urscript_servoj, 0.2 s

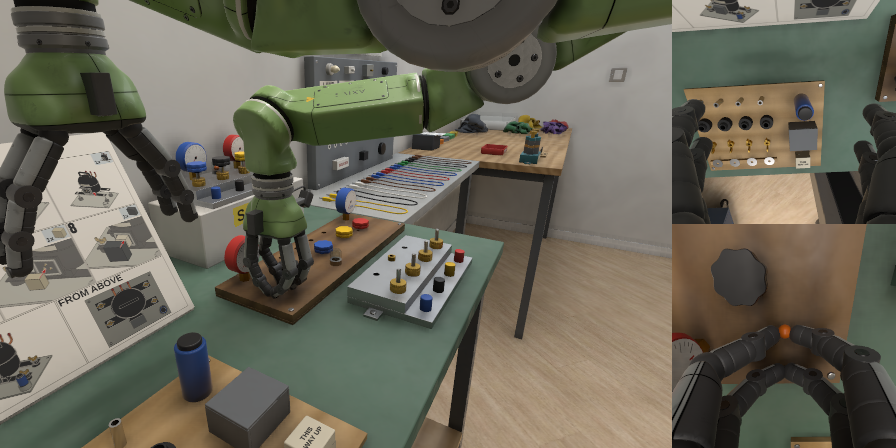R joints -31 37 10 36 150 99 -5, 552 84 15, 0 0 -100, -100 -10 0, 6, tips 19 -10 147, 18 12 147, -18 6 146, -18 -6 145. L joints 16 -2 72 40 124 142 -161, 529 324 193, 0 0 -100, 0 -100 0, 126, tips 18 74 147, 18 -74 147, -18 -74 147, -18 74 147. Torso joints 838. Base. Camera 156 473 323, 55 -76 -35, -81 -59 0
servoj([-0.5380, 0.6415, 0.1703, 0.6339, 2.6095, 1.7314, -0.0903]) # right
rq_move(242) # right
set_thumb([0.019, -0.010, 0.147]) # right
set_index([0.018, 0.012, 0.147]) # right
set_middle([-0.018, 0.006, 0.146]) # right
set_ring([-0.018, -0.006, 0.145]) # right
servoj([0.2727, -0.0360, 1.2627, 0.6947, 2.1697, 2.4823, -2.8145]) # left
rq_move(0) # left
set_thumb([0.018, 0.074, 0.147]) # left
set_index([0.018, -0.074, 0.147]) # left
set_middle([-0.018, -0.074, 0.147]) # left
set_ring([-0.018, 0.074, 0.147]) # left
set_torso([0.838])
set_base([0.000, 0.000, 0.0000])

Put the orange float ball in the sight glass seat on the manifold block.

servoj([-0.5366, 0.6371, 0.1733, 0.6375, 2.6089, 1.7337, -0.0927]) # right
rq_move(255) # right
set_thumb([0.019, -0.003, 0.144]) # right
set_index([0.018, 0.003, 0.143]) # right
set_middle([-0.018, 0.000, 0.143]) # right
set_ring([-0.018, 0.000, 0.143]) # right
set_base([0.000, 0.000, 0.0002])
